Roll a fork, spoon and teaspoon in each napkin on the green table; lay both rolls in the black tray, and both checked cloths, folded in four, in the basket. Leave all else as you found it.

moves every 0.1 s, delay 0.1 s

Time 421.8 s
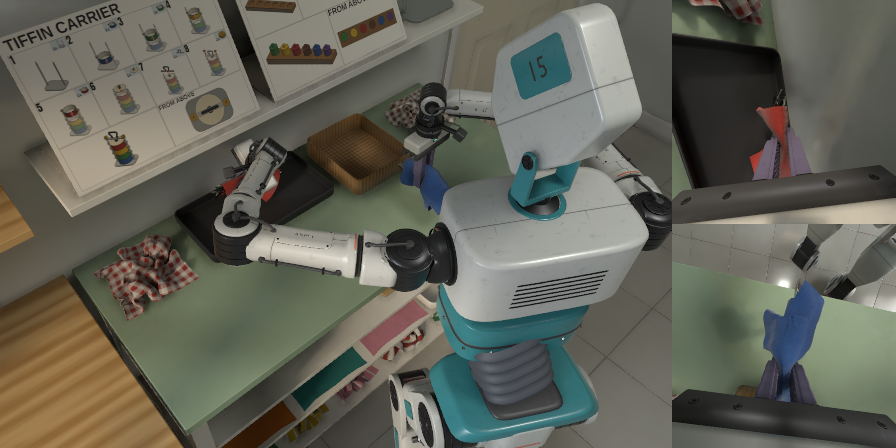C548 R562770532500600500429500430016e635702515 L441769532459577548450437559013e460703426

L509510490496500496500
R500499500 L509511490496500496500
L509511490496500496500
L508511491496500496500
L507511491496500497500
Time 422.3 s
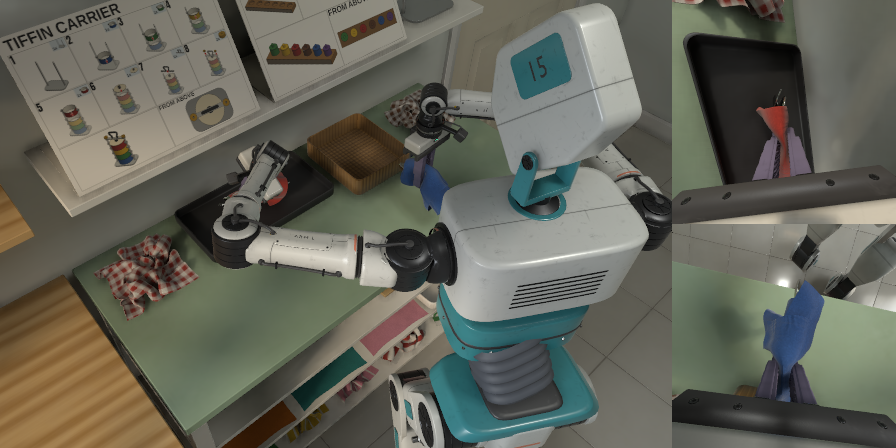C548 R562770532500600500429500430016e636702515 L446774526465584541445446564013e460704424

L507510492496500497500
L507509492497500497500
L505509493497500498500
L505509493497500498500
L506509494497500497500e501498501
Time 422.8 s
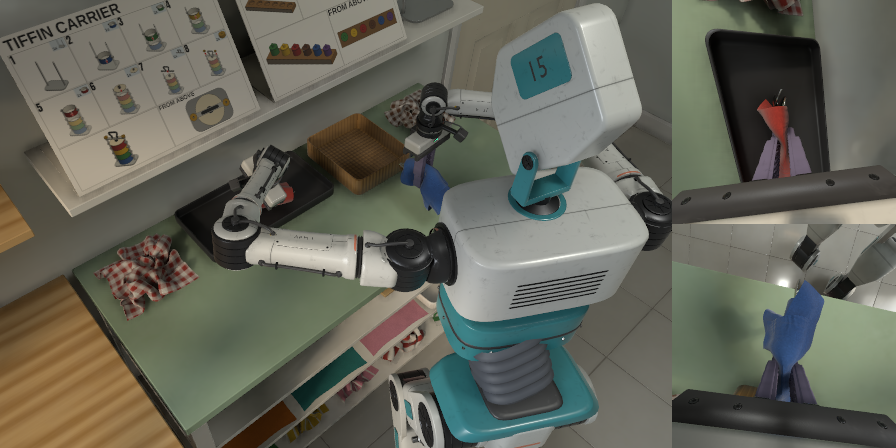C548 R562770532500600500429500430016e636702515 L450780521470588536443453567013e460704424

L505509494498500497500e501497503
L504508495498500498500e500499500
L504507496498500498500
L504507496
L503506497
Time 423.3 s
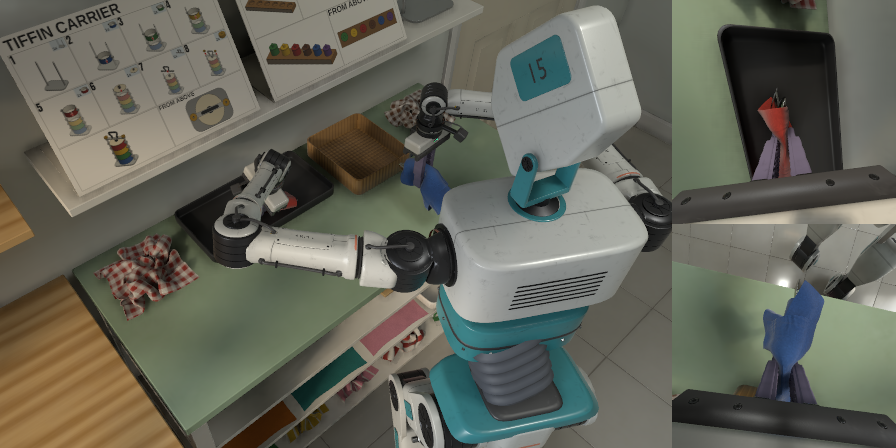C548 R562770532500600500429500430016e636702515 L452784519473591532441458569014e460704425

L501505498499500499500
L501504498
hold
hold
hold
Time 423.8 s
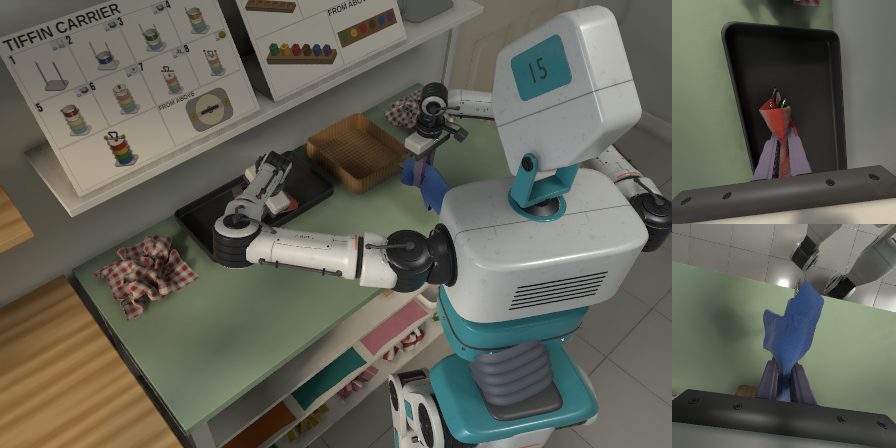C548 R562770532500600500429500430016e636702515 L453785518473591531441459569014e460704425

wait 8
L500504500499500499510
L499503500499500499513
L499502500
R500500500500500500497 L498502501500499499523
L498500503
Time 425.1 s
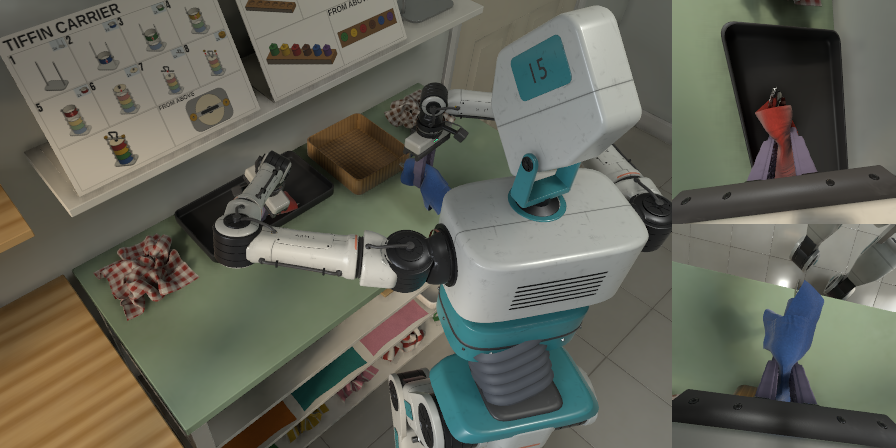C548 R562770532500600500429500430016e636702515 L453786518474592531441460570027e460704425

L497501502500500500510
L497501503
L497502502500500500509
L496501503
L497502501500500501504
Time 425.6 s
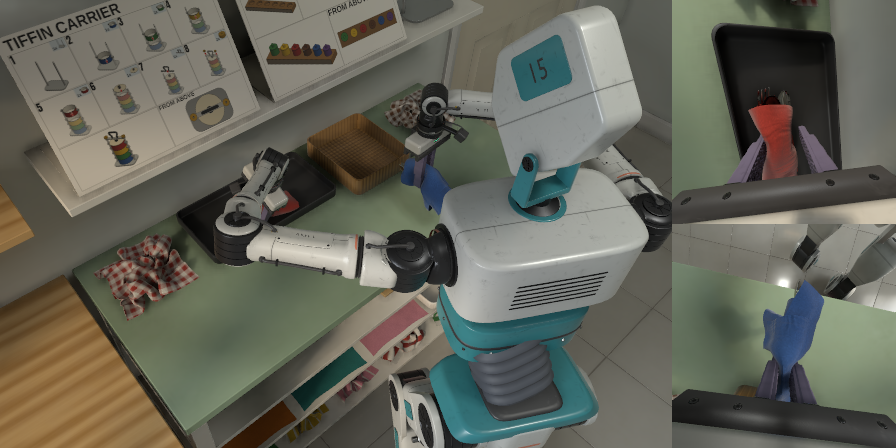C548 R562770532500600500429500430016e636702515 L452784519474592531440460570055e460704426

L498498501
L500495498
L501490497
R500499500 L503487497501500500503
L504486496
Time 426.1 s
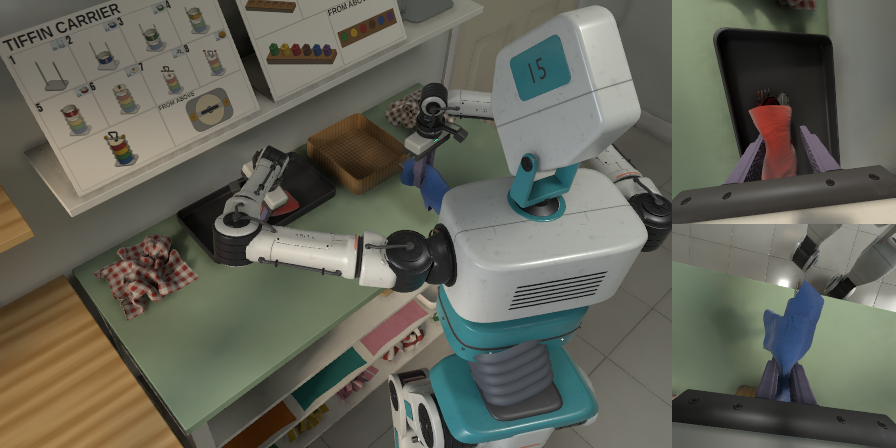C548 R562770532500600500429500430016e636702515 L452782519474591531440460569059e460704425

L504485495
L505481494
L506479493
L507477491
L508478489499501500497
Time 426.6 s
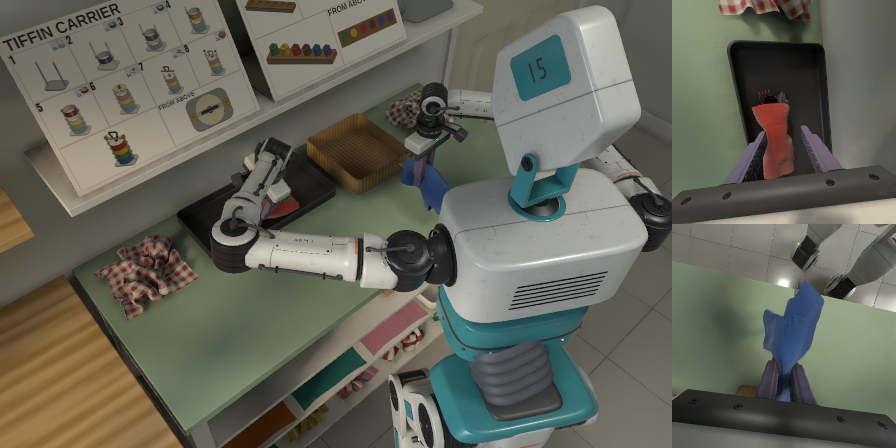C548 R562770532500600500429500430016e636702515 L455773516474591531441459569062e459703421

L511481483497504500500
L514485477496506499495
L517487472495508499500
L518489469493510499497
L518490468493510499500
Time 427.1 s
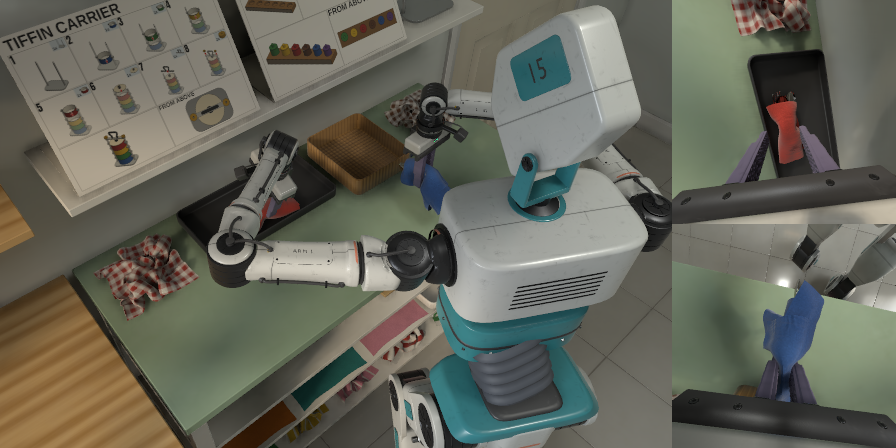C548 R562770532500600500429500430016e636702515 L461763505477593529447463576057e459703413

L518490468493510499497
L518490468494510499500
L517491470494509499500
L513493476495507500500
L508495484496505500500
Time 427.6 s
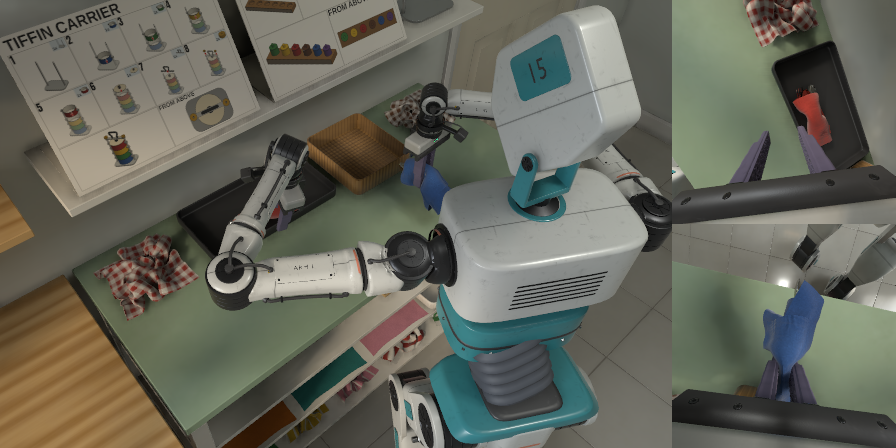C548 R562770532500600500429500430016e636702515 L471757487483596522462473589051e460706403

L504498493
L502500498
L501500500
hold
hold
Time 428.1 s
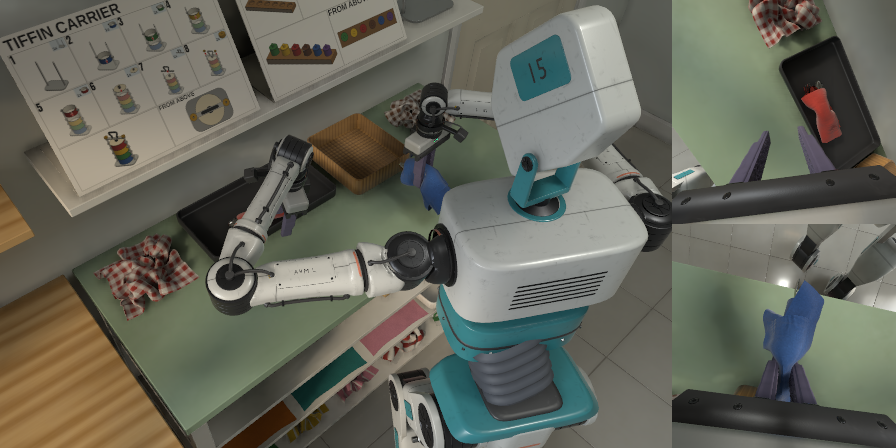C548 R562770532500600500429500430016e636702515 L473756483483597519466476591051e460707401

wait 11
R500499500499500500497
B500500502
B500500508
B500500518
B500500529
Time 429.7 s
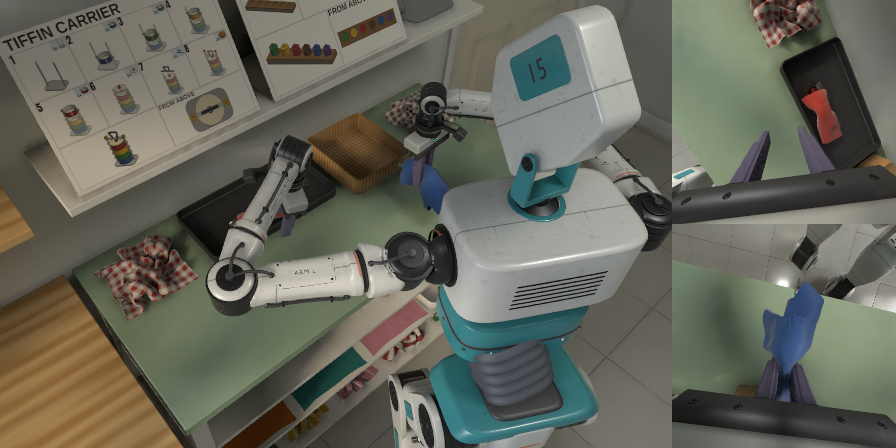C548 R561770532500600499429499429016e634702515 L473756482483597519465476591051e460707400

R499500499 L499500499 B500500539
B500500547
B500500555
L500500499 B500500562
R499499500 B500500568
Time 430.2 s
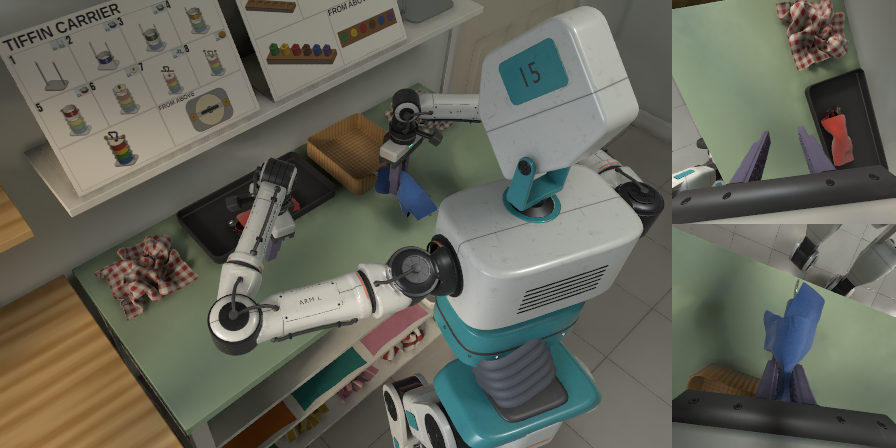C548 R543770525500600499441499419016e618702519 L464756461481597516451476584051e464707378

R499499500501500500497 B500500572
B500500576
B500500578
R500500499500500500497 L500500499 B500500579
B500500578
